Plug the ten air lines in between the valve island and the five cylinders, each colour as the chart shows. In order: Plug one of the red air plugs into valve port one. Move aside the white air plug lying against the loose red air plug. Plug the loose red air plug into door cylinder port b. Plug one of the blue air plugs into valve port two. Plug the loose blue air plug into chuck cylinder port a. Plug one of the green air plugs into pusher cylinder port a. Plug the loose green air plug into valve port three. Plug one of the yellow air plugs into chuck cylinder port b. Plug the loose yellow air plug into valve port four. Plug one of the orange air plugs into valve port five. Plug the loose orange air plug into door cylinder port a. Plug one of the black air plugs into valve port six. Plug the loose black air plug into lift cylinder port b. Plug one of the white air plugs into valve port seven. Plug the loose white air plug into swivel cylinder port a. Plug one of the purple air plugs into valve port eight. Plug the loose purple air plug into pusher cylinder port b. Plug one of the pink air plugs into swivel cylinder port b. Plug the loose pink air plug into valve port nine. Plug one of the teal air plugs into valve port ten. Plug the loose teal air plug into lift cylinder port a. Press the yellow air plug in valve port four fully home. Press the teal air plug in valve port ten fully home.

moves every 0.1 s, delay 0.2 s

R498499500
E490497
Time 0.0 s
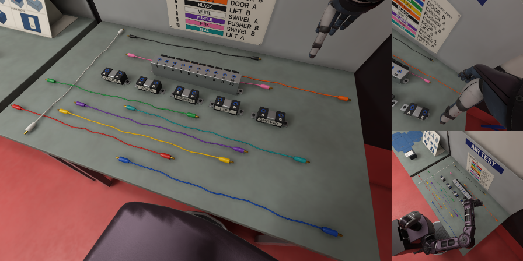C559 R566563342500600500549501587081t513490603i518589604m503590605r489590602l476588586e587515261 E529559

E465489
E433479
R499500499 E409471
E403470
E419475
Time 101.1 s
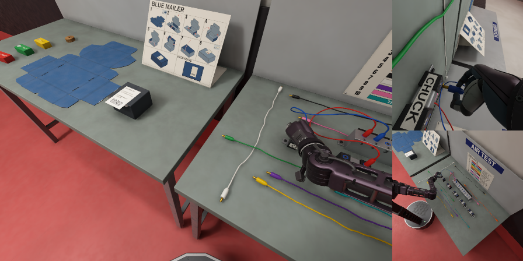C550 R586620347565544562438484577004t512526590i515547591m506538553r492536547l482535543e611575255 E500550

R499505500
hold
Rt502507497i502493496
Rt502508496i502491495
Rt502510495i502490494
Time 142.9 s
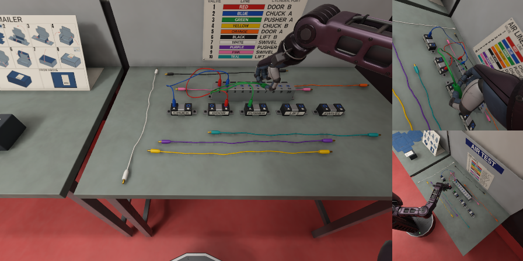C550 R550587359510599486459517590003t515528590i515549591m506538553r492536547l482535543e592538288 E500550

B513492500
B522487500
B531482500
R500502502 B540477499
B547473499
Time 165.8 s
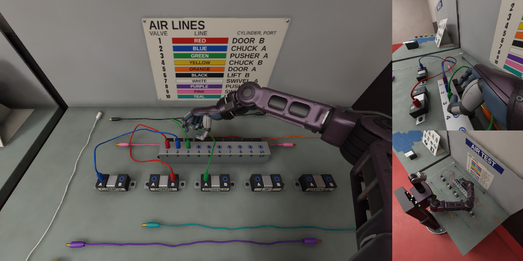C550 R496606334456572447425502566016t514520591i514559591m505537562r492535554l482533548e583564297 E500550

R502459492505505489500r500499501l501500501
R501476496503503493500
hold
R499499499
hold
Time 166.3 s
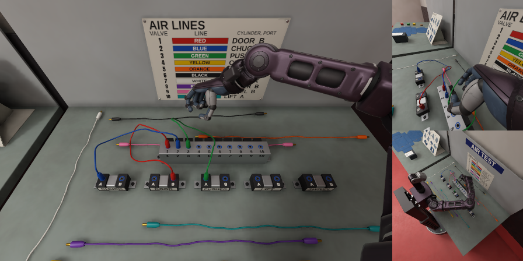C550 R499587332465583457432509573016t514520590i514559591m505537562r492534556l482533550e585548296 E500550

hold
hold
hold
B496503500
B489509500
B480515500
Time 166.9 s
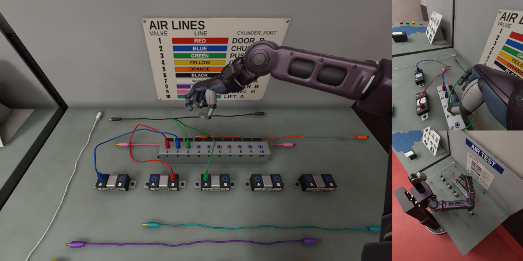C550 R498587332465583456432509572016t514520590i514559591m505537562r492534556l482533550e585548295 E500550

B472521499
B465526499
B459531499
B454535499
B449539499
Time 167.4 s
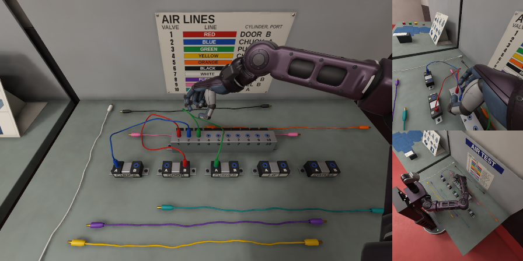C550 R498587331465583456431509572016t514520590i514559591m505537562r492534556l482533550e585548296 E500550

B446541499
B445542499
B444543499
B445542499
B447540499
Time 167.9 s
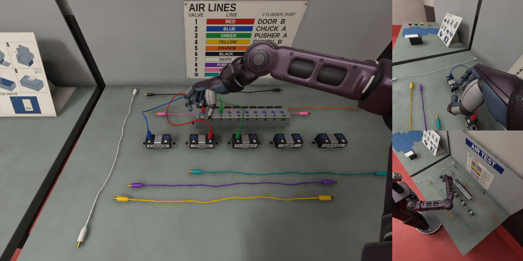C550 R499587332465583456432509572016t514520590i514559591m505537562r492534556l482533550e585548296 E500550

B449538499
B454535499
B460531499
B466526499
B473521500
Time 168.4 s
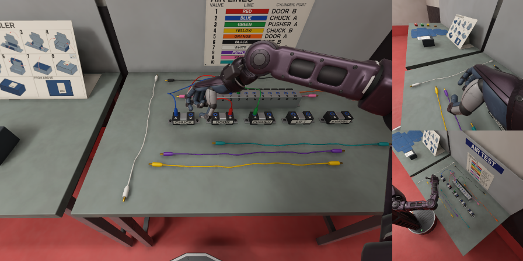C550 R499587332465583456432509572016t514520590i514559591m505537562r492534556l482533550e586548297 E500550

B480515500
B489509500
hold
hold
hold
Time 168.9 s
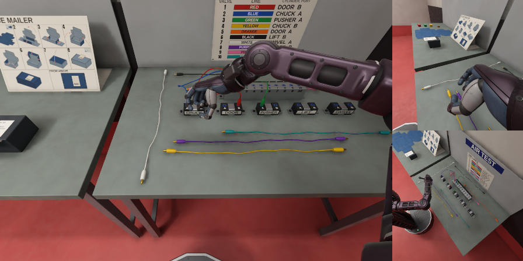C550 R499587332465583457432509572016t514520590i514559591m505537562r492534556l482533550e586548297 E500550

hold
hold
hold
hold
hold
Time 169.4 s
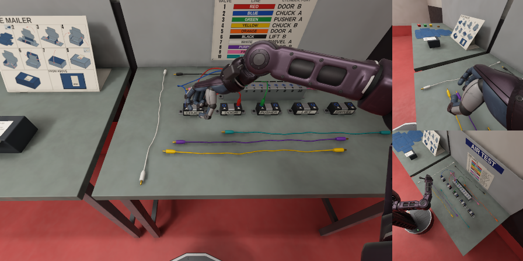C550 R499587332465583456432509572016t514520590i514559591m505537562r492534556l482533550e585548296 E500550

R512501502502502496500
R527503505504504492500
R542504508505505488500
R551506509506506486500
R555506510507507485500e521491479
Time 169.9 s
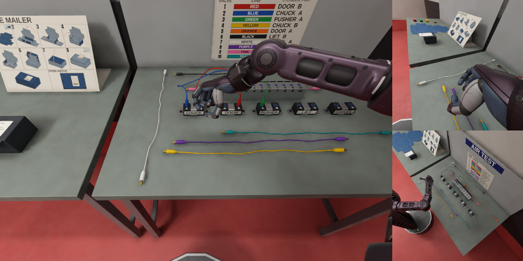C550 R508588334471587461436512576016t514520590i514559591m505537562r492533556l482533550e589547293 E500550

R556507511507508484500e519490479
R556506511507507484500
R556506511507507483500
R556506511508507483500
R555507511508507484500
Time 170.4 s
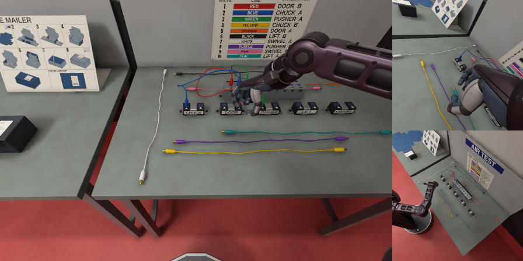C550 R537591340491596474450518585016t514520590i514559591m505537562r492533556l482533550e598543283 E500550

R555507512507507484500e511499485
R556507512507507483500e510500486
R555507512507507483500e509501487
R555508511507508484500e508503488
R555508511508508484500e507503489
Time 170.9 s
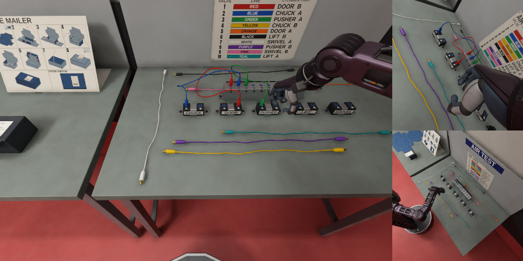C550 R566596347515598486465518592016t514520590i514559591m505537562r492533556l482533550e604544275 E500550

R556509511508507483500
R554512509508507483500
R551517504507508483500
R544524496507508483500
R536531488508507483500
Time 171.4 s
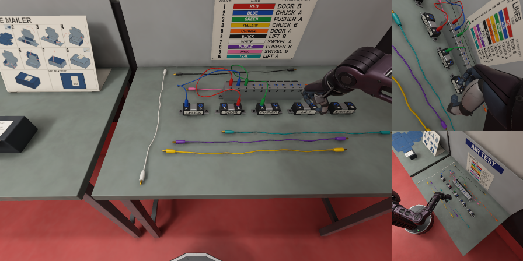C550 R591600351537593494481514597016t514520590i514559591m505537562r492533556l482533550e606546271 E500550

R528536482508507484500
R521538478507506486500
R518540476506506487500
R516538477506506488500e502514495
R512530481505505490500e500511499
